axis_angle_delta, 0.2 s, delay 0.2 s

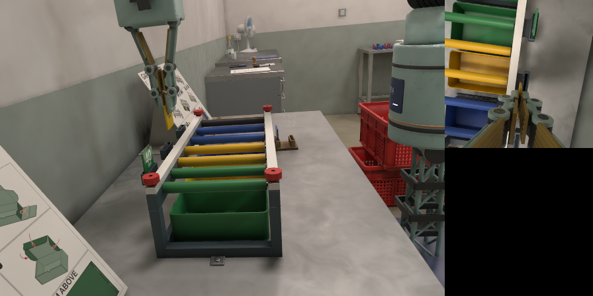R 815 565 230, -2 -2 -100, 100 0 -2, 3. Base. Camera 601 1302 372, 13 -94 -32, -99 -10 -9

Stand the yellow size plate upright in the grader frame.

position: 1.1 1.3 -2.9; rotation: 0.63 -0.78 0.00 1.6; gripper: 0.0
